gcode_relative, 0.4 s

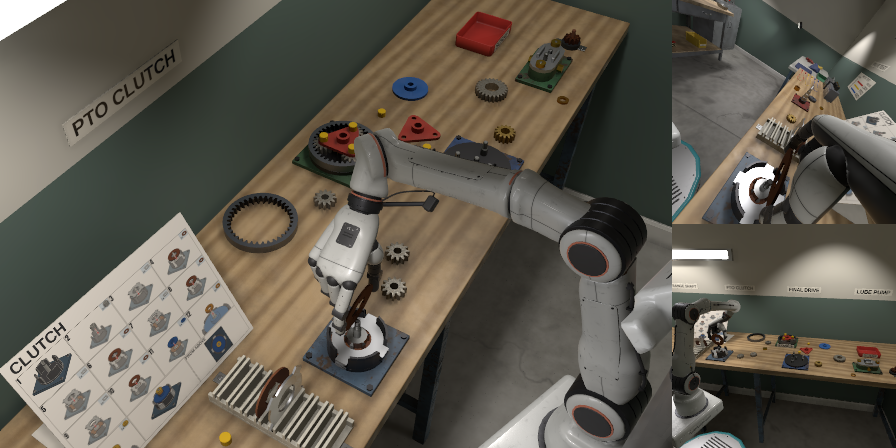R 474 228 149, -9 -1 -100, -33 94 2, 68, tips 22 5 176, 21 126 178, 9 63 94, -14 59 84, -30 58 76. Base. Camera -159 778 1275, 53 -42 -73, -62 -78 0

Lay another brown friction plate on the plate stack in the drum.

G91 G1 X-14.6 Y-6.2 Z-4.8 A0.0 B0.0 C0.0 S52.7
